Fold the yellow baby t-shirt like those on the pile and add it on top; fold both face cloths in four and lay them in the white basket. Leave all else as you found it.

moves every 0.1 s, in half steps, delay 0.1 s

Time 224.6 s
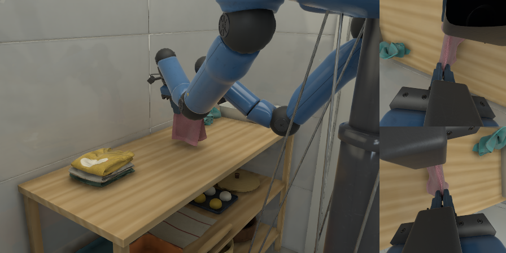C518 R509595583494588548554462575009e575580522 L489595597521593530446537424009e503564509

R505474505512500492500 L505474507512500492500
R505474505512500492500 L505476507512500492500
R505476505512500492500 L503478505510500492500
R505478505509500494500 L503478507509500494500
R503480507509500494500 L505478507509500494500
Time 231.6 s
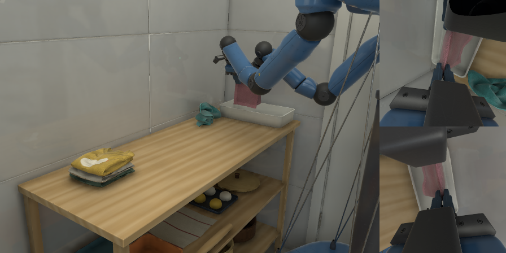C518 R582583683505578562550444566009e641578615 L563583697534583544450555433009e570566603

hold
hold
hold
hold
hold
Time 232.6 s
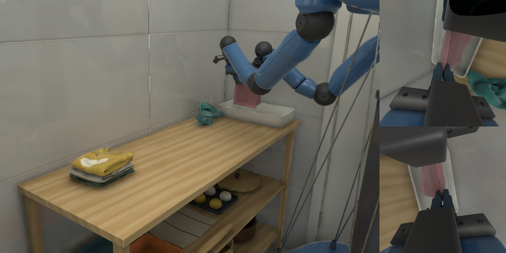C518 R582583683505578562550444566009e641578615 L563583697534583544450555433009e570566603

hold
hold
hold
hold
hold
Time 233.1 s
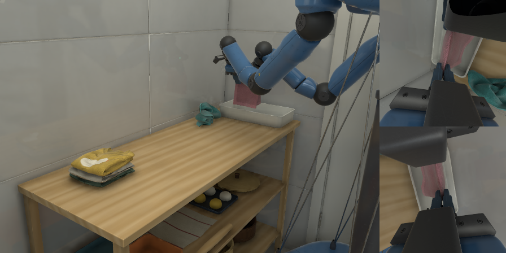C518 R582583683505578562550444566009e641578615 L563583697534583544450555433009e570566603

hold
hold
hold
hold
hold
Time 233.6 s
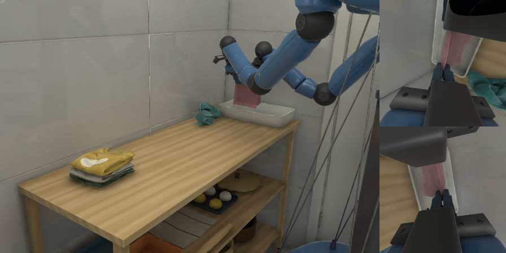C518 R582583683505578562550444566009e641578615 L563583697534583544450555433009e570566603

R503506507 L501506506
R504512513 L504512513502500498500
R507514518502498498500 L505514517502498498500
R507514520 L505514519502498498500
R507516520 L504516521504498499500
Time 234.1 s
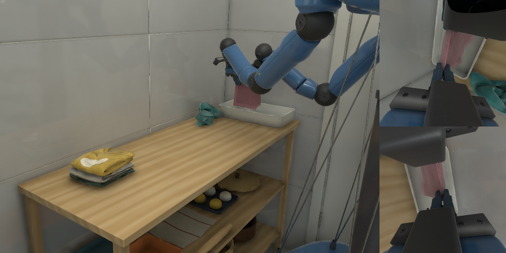C518 R583586686505578563549443566009e642579616 L564586700534583545451556433009e571565604

R508516522502500498500 L506516521
R509516526504498499500 L508518524504498499500
R511516528504498499500 L509516528504498499500
R515516531505498497500 L512516533505498497500
R516514535 L513514537507500497500
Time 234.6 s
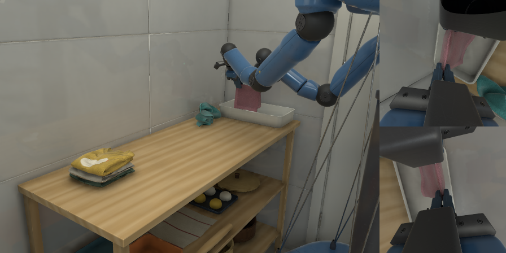C518 R586591693505576565548441565009e645580618 L566590707534581548452559434009e571563606

R519514540505500497500 L517514542507500497500
R520512544507500495500 L518510546507498495500
R520512544507500495500 L520510544507498495500
R521510542507500495500 L519510542507500497500
R518508534507500495500 L516508535507500497500
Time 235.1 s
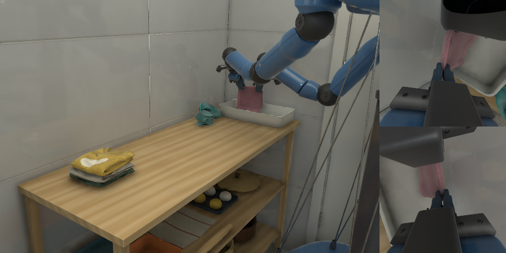C518 R591594705507573568545437563009e647580621 L571594719537577552455564437009e573556612

R515508527507500495500 L513508527507500495500
R511510516 L509508518
R508508510503500496500 L506508511504500499500
R507508505 L505508507504498499500
R506508503502500498500 L503508505
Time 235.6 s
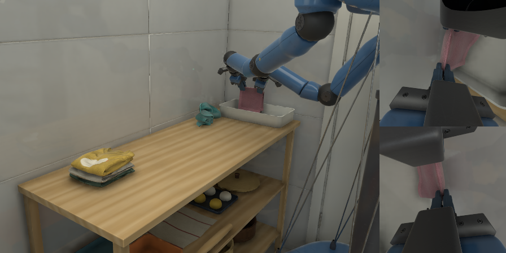C518 R594597711509570571543433560009e649580622 L574597725539574555456567440009e573550616

R504508503 L504508503502500498500
R504506503502502498500 L502504502
R502502500 L500502502
hold
hold
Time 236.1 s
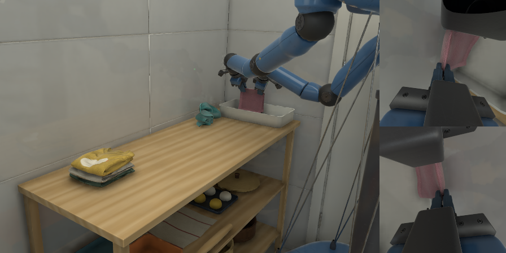C518 R594599711510569572543432559009e649581622 L575599726540573555457568441009e573549616

hold
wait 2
R497500493500500500500 L495500495
R494500489498500502500 L492500490500500502500
R491500484498500502500 L490500486498500502500
R491498484498500502500 L488500486498500502500
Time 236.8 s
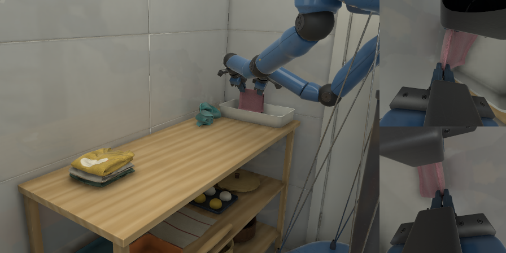C518 R593599710509570571544433560009e649581622 L574599724539574555456567440009e573550616

R491500484498500502500 L489502484498500502500
R489502482495500503500 L487502483495500503500
R488504479495500503500 L485504481495498503500
R488504477495500503500 L484506479495498503500
R484506475493500505500 L482508476493500505500
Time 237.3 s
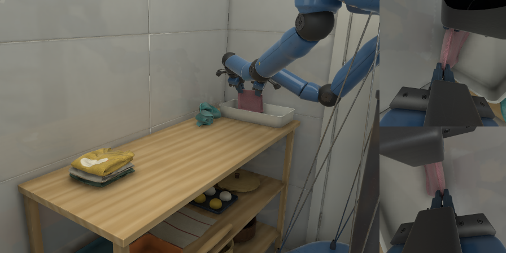C518 R590600705507572569545436563009e648581621 L570600719537577552455564437009e572554613

R481508472491500506500 L478508474491500506500
R480512468489500506500 L477512471490500508500
R480514468488500508500 L477516469490500508500
R479518470488500508500 L477516469488500508500
R481520470488500508500 L479520472488500510500
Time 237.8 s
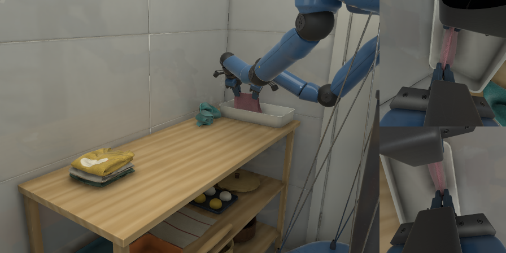C518 R584603698502578562549445568009e647580619 L565603712532583545451556433008e571558610

R483522470486500510500 L480522474488500510500
R483524472486500510500 L480526474486500510500
R484526477486500510500 L482526476486498510500
R488526479486500510500 L485526481488498510500
R491526484488500508500 L488526486488500510500
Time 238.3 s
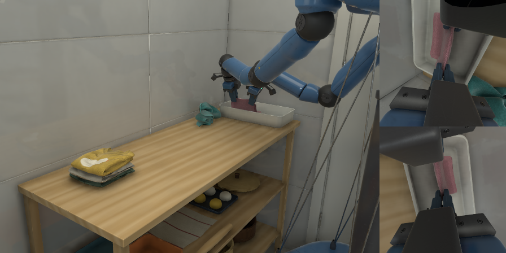C518 R580609691495585553553457573009e647581618 L560609705525590535448543427008e571559609

R494526487489500506500 L490524488488500508500
R496524489491500506500 L494522491491500506500
R496522491493500507500 L495522493493500507500
R498522491493500505500 L495522493495500507500
R497520493493500505500 L495520495495500505500
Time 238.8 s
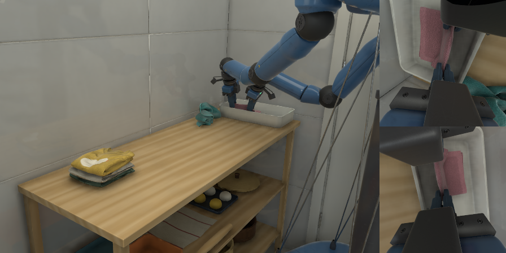C518 R578616688490588546555466576009e648582618 L558616703520594527445534424008e571557611

R499518496493500505500 L497518495493500505500
R499518496493500505500 L496516497493500505500
R501518496493500503500 L498516498495500505500
R501516496495500503500 L498514498497500506500
R500514498495500503500 L498514500497500504500
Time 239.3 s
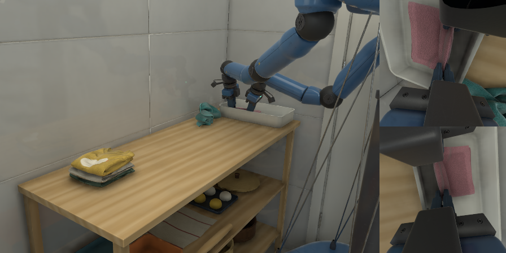C518 R577621687487590541556472578009e649582619 L557621702516596523444528422008e572554613

R500514498495500503500 L498512500495498503500
L498508500
R502504498
hold
hold
hold
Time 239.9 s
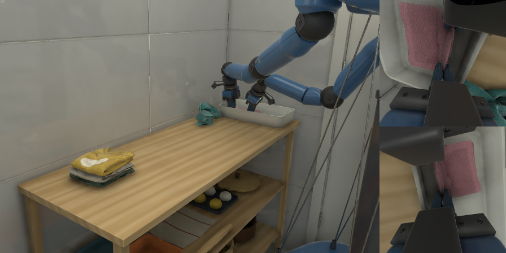C518 R577623687485591539556475579009e650582619 L557623702515597521444525421008e572552614

R501500496496500501500 L496500497499500504500
R499498494 L495498493497500506500
R497496493494500501500 L493498493497500507500
R496496491493500503500 L493498493497498507500
R498498491493500503500 L494498491497498507500
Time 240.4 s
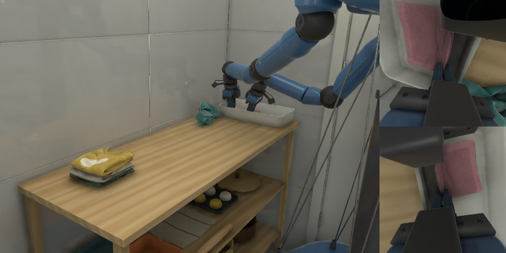C518 R576622686484592537557478579008e650582619 L556622700511597519443522421008e573553614

R499498492493502503500 L496498491497500506500
L497498495497500504500
hold
R500500498
hold
R502500498500500500513 L500498500500500502513
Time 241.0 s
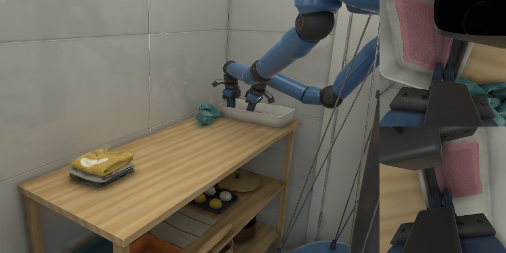C518 R576622685483592534558481580008e650582619 L556622699508598517442519420008e573555613

L500498502
R504498501500498500500 L502496502
L501496504
R502496502 L504498503
hold
